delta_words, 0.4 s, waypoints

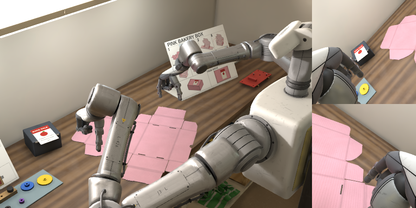R 74 908 1572, 8 98 -19, -80 18 57, 56, tips 10 0 134, 16 98 136, 6 47 81, -10 43 72. L -190 795 1096, -3 100 -1, 57 1 -82, 58, tips 10 0 134, 16 -102 136, 7 -47 80, -10 -43 71. Base. Camera 1063, 1 52 86, 100 -2 0

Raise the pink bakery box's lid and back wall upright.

R right 1 down 1 away 1 tipaway 0 close 21t504516490i500488491m500500500r500500500 L right 69 down 30 away 86 cw 23 tipleft 3 close 10t500496500i500506500m500500499r500499499 B500500500
